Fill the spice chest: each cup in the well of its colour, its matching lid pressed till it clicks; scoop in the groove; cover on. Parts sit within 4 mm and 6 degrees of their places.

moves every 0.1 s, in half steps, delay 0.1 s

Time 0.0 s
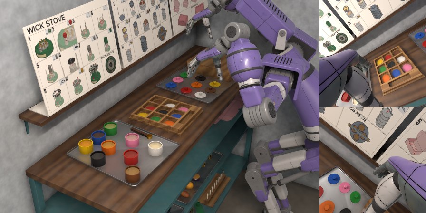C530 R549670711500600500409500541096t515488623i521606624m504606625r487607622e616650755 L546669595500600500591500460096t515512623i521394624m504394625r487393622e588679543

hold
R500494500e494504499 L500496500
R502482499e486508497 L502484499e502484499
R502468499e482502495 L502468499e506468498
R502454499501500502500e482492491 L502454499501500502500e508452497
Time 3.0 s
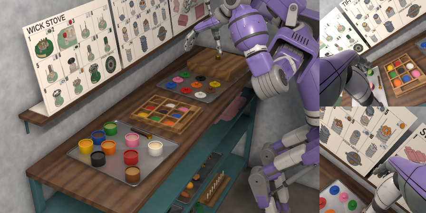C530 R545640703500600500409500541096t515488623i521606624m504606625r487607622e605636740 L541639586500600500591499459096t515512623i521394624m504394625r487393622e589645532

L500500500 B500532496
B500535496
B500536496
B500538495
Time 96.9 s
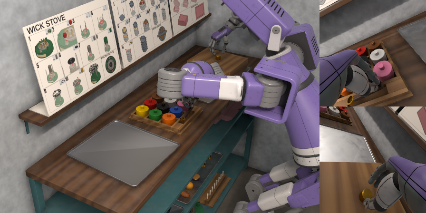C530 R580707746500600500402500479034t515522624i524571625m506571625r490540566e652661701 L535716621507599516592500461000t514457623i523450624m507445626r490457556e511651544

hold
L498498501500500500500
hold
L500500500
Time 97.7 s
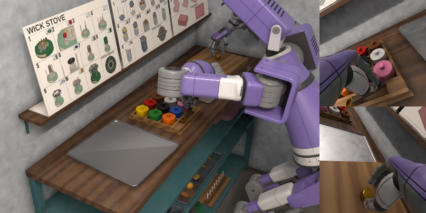C530 R580709746500600500402500479034t515522624i524571625m506571625r490540566e652661701 L535717621504599513592501461000t513455623i522450624m504444627r490457556e511651546

R500528500t500502500i500498500m500498500 L503520501495502503500m501520488
R499518498t500508500i500492500m500492500 L501518497t506476485
Rt500511500i500488500m500489500 L499514498500500500500t505476486
R500502500t500504499i500498499m500498499r500500499 L500510500
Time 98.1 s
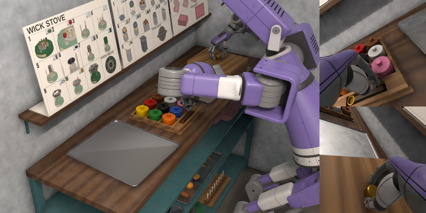C530 R580714746500600500402500479026t515526624i524567625m506567625r490540566e652662701 L535721621502600509592502460000t514450621i523451623m507447625r490457556e512653550

R500502500t501515496i499496498m500496498r500500497 Lt505477486m498516490
Rt503528489i498490495m499490494 Lt504486492i498506497m499510494r500500502
Rt504533486i498485495m499486494r500500497 Lt502504500i501495500m499499498r500501505
Rr500500497 Lt501517503i501488502m500491500r500500507
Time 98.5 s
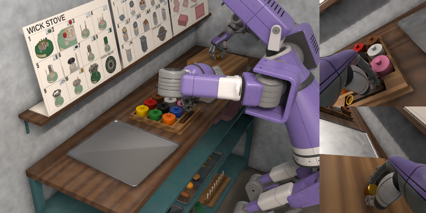C530 R580714746500600500402500479020t515530624i524565625m506565624r490540564e652663701 L535722621502600509592502460000t514450621i524450624m507447625r490457557e512654550

Rt504532486i498482494m500484493 Lt501519503i501488502m500490501r500503507
Rt504531487r500500497 L502500499m500492501r500501505
R500498500i497482494r500500497 L502498499i500496501m500497501r500501503
R499486498 L502484499t500502501i499499500m500499500
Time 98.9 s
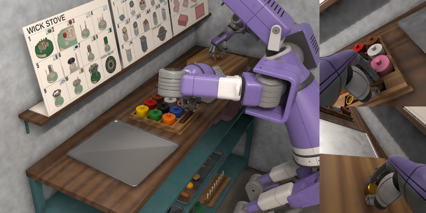C530 R580714746500600500402500479019t515531623i525565625m506565624r490540560e652663701 L535722621502600509592502460016t515468623i525438626m506437625r490460565e512654550

R497470495r500501497 L498470497500502500500
R485458474 L484456480500510500500e497462453
R471454447 L466452460498520501500e499454416
R455462424500498500500t504532486r500501499e517486496 L447462437496528501500e503464372
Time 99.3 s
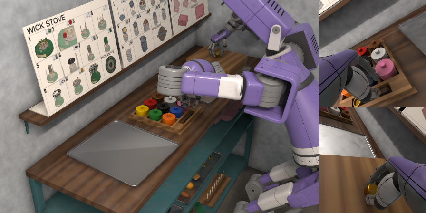C530 R577708743500600500402500479019t515530624i524565625m506564624r490541557e653661701 L533715619502600509590502456017t515469624i524437625m506437625r490459566e512650546

R448478412e511488498 L435476423496528501500e518482349
R442484404500498500500 L428480416498528501500e534490341
R445488402r500501499 L427486414498528501500e548500351
R445484405498498501500 L427484414498530501500
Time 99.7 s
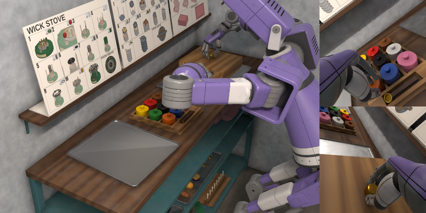C530 R566704724501600500403501478019t515530624i524565625m506564624r490542556e655659700 L519710602503600506579501438017t515469624i524437625m506437625r490459566e515645517

R445486405 L428484416497528502500
R442484404498496501500 L427484414497528502500
R443484406 L428484416497530502500
R445486409 L428484416497530502500
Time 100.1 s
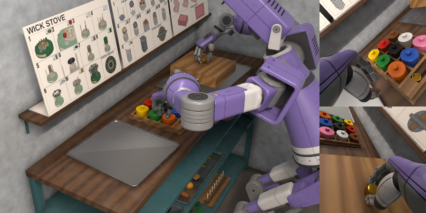C530 R555701704500600500403500476019t515530624i524565625m506564624r490543556e651660701 L504707584503600503564501423017t515469624i524437625m506437625r490459566e528647492

R450488413 L428484416498530504500
R459488429500498500500 L432486421498528504500
R465490442 L435486423497528502500
R476494458498498501500e471498503 L446488435497530502500
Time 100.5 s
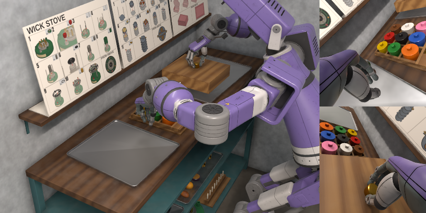C530 R545699687500600500403500475019t515530624i524565625m506564624r490543556e641663703 L489703567501600502547501412017t515469624i524437625m506437625r490459566e538650481

R485496474e482494502 L457490447498528504500e503498501
R495496489e493502500 L471492464499522503500
Re497502499 L481494479499514503500
R500500500 L492502488
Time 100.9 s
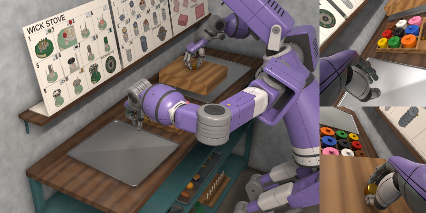C530 R542698682500600499403500474019t515530624i524565625m506564624r490543556e637663703 L481701557500600501531501405017t515469624i524437625m506437625r490459566e539650481

hold
hold
hold
L510502510500506500500t500503500i500497500m500498500
L520506523502514499500t500508500i500492500m500492500
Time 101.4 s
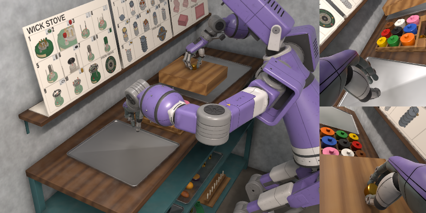C530 R542699682500600499403500474019t515530624i524565625m506564624r490543556e637663703 L480701556500600501529501404017t515469624i524437625m506437625r490459566e538651481

L536512538503522501500t500513500i500486500m500487500
L549516554506526501500t500517500i500483500m500483500
L561522568506528501500t500515500i500486500m500486500
L568524575506530501500
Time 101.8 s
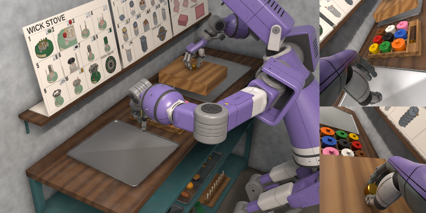C530 R542699682500600499403500474019t515530624i524565625m506564624r490543556e637663703 L487704564500600503515503401042t515481624i524424626m506424625r490459566e537650482

L573524579507530500500e473494531
L570524578507530500500e470490535
L571524580506530498500e463492545
L570524578506528498500e460498551
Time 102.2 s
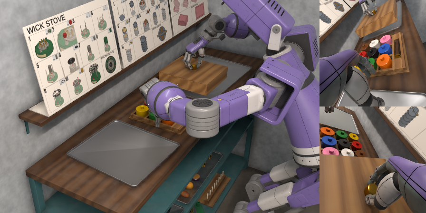C530 R542699682500600499403500474019t515530624i524565625m506564624r490543556e637663703 L502709580500600507494507400060t515491624i524416625m506416625r490459566e531649488

L570522578506528498500e459498557
L570522578506530498500
L568524575506530498500
L562522569506530498500
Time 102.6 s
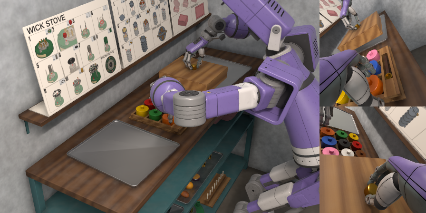C530 R542699682500600499403500474019t515530624i524565625m506564624r490543556e637663703 L517713597503599510473511404060t515491624i524416625m506416625r490459566e522649501

L551522557506528498500e472514562
L539522543506524498500e480518552
L525522526506516498500e488518532
R502498499 L512520511503508498500
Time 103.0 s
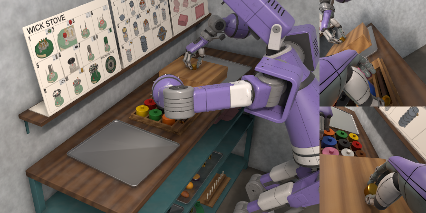C530 R542699682500600499403500474019t515530624i524565625m506564624r490543556e637663703 L528718610506599513454514412060t515491624i524416625m506416625r490459566e516652514

L502510503
L501502502
R500498500
hold
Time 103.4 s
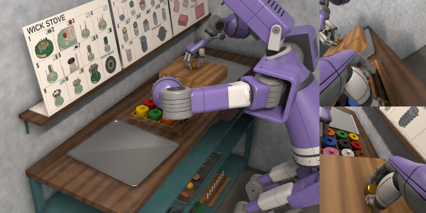C530 R542698682500600499403500474019t515530624i524565625m506564624r490543556e637663703 L529721611508599514451516414060t515491624i524416625m506416625r490459566e515654516

Ri497481493
L499506498
L499514498
L499516498
L500514500
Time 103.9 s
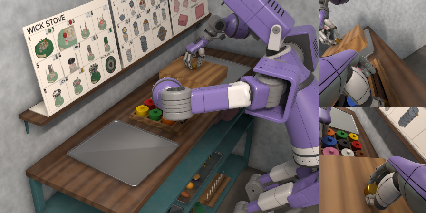C530 R542699682500600499403500474019t515530624i525564625m506564624r490543556e637663703 L529722611508599514451516414060t515491624i524416625m506416625r490459566e515655516

L501508502
L502504503
L502500503
L502500503
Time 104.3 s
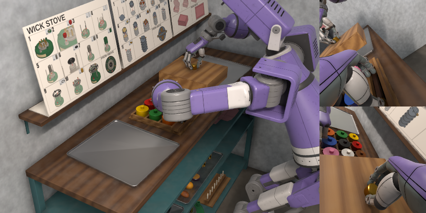C530 R542699682500600499403500474019t515530624i525564625m506564624r490543556e637663703 L529724612508599514451516414060t515491624i524416625m506416625r490459566e515656516

L502500503
L502500503
hold
hold
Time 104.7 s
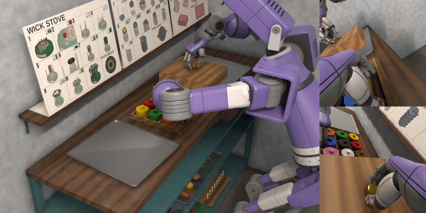C530 R542699682500600499403500474019t515530624i525564625m506564624r490543556e637663703 L530724612508599514451516414060t515491624i524416625m506416625r490459566e515656517

L499496498
L501492497
L501486497
L499480498
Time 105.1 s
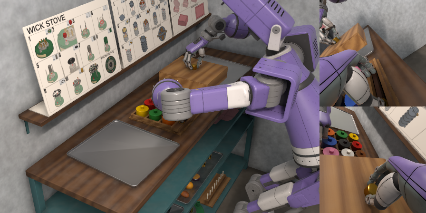C530 R542699682500600499403500474019t515530624i525564625m506564624r490543556e637663703 L530724612508599514451516414060t515491624i524416625m506416625r490459566e515655517

L499486498
hold
hold
R492498488 L497486495498498501500
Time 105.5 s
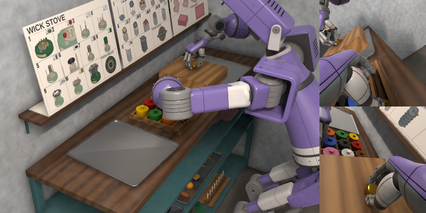C530 R542699682500600499403500474019t515530624i525564625m506564624r490543556e637663703 L530721612508599514451516414060t515491624i524416625m506416625r490459566e515654516

R484496472 L490472490498494501500
R472494451500498500500 L473466470498486501500e514476464
R461492432500496500500 L456468450496476501500e522474444
R451492417e425510493 L442472433494470502500e532480430
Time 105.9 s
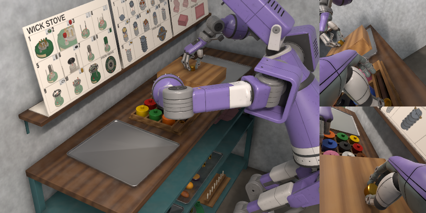C530 R539698677500600499403500474019t515530624i525564625m506564624r490543556e632664703 L527717609506599513455515412060t515491624i524416625m506416625r490459566e516651512

R448492410500498500500e416508487 L435478423494470502500e537492426
R443488406e413502482 L428476419495470503500e541494429
R446494406500498500500e411504476 L429482420494472502500e540500439
R444492407498496501500e408502468 L430478422493472500500e538502445
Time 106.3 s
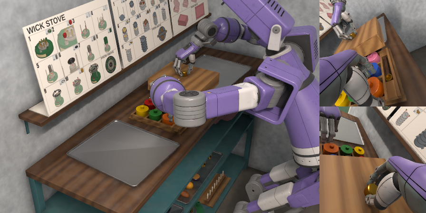C530 R528697658500600499404500472019t515530624i525564625m506564624r490543556e615666700 L513711593502599511476511404060t515491624i524416625m506416625r490459566e524649497

R443492406e409500463 L428478419493470500500e538504452
R446492411e417500460 L429480420494470502500e535504459
R451494414499498503500e425500457 L429478420494470502500e531504467
R461504432e444504463 L432480425494470499500
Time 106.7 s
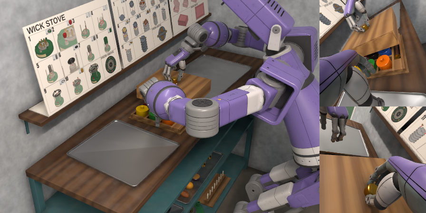C530 R516696638500600498404500470019t515530624i525564625m506564624r490543556e596666692 L498707576500600507497507400060t515491624i524416625m506416625r490459566e532650486

R470514448498498501500e457506469 L434480429494470499500
R483518471500498500500 L447482440493472500500
R494518487 L457486452493474500500
L470490467496480501500
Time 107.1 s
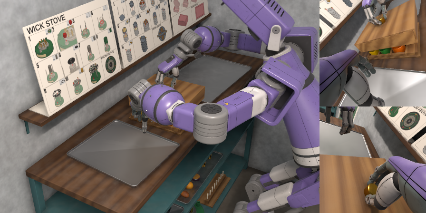C530 R510698627500600498405499469019t515530624i525564625m506564624r490543556e586667685 L485703561500600503519503402060t515491624i524416625m506416625r490459566e537651482

R500504500t505532486i496480492m500485494 L482494481497486499500
R500498500 L492498491
hold
hold
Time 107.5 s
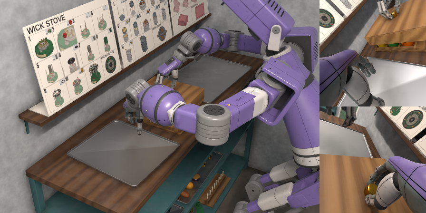C530 R509700626500600498405499469019t516530624i524564625m507564625r490543556e586668685 L480701556500600501529500404060t515491624i524416625m506416625r490459566e538651481

hold
R508516502500498507500
R515532504499496513500
R515538504
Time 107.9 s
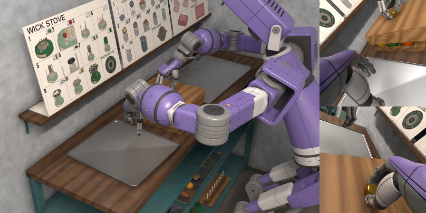C530 R510701626498600498405497468019t516530624i524565625m507564625r490543556e587669686 L480701556500600500529500404060t515491624i524416625m506416625r490459566e538651481

R506528501
R496518498
R491508497
R489502498
